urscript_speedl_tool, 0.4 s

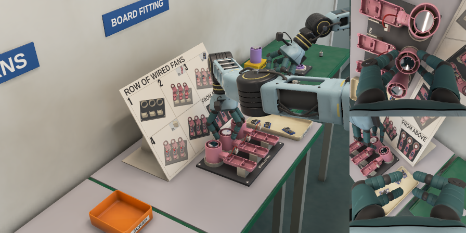R 278 586 1239, -70 71 -12, -17 -1 99, 16, tips 19 -16 109, 19 16 109, -19 16 109, -19 -16 109. L 109 686 1054, 4 97 -24, -95 11 30, 34, tips 19 25 130, 19 -25 130, -19 -25 130, -19 26 131. Base. Camera 752, -4 50 86, 100 8 0

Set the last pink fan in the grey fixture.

speedl(in_tool([0.000, 0.000, 0.000, 0.00, 0.00, 0.00]), a=5) # right
rq_move(220) # right
set_thumb([0.000, 0.000, 0.000]) # right
set_index([0.000, 0.000, 0.000]) # right
set_middle([0.000, 0.000, 0.000]) # right
set_ring([0.000, 0.000, 0.000]) # right
speedl(in_tool([0.000, 0.000, 0.000, 0.00, 0.00, 0.00]), a=5) # left
rq_move(124) # left
set_thumb([0.000, 0.034, 0.001]) # left
set_index([0.000, -0.036, 0.002]) # left
set_middle([0.000, -0.036, 0.002]) # left
set_ring([0.000, 0.034, 0.001]) # left
set_base([0.000, 0.000, 0.000])
